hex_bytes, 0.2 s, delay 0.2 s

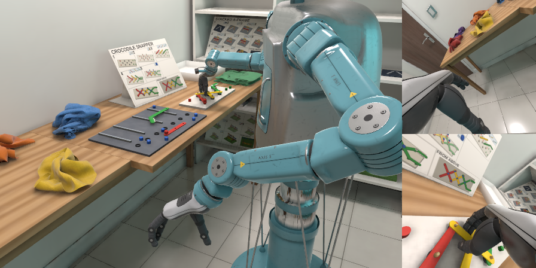R 15 536 1722, 0 100 2, -28 -2 96, 27, tips 15 26 125, 24 68 125, 6 67 125. L -46 542 619, 0 100 0, 100 0 -7, 96, tips 15 12 123, 21 -106 124, 4 -106 125. Base. Camera 569, 0 41 91, 100 0 0

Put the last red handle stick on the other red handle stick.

8387A76C0800800800B7C800800800800800800800800800800800800800800800000800800800800800800800800800800800800
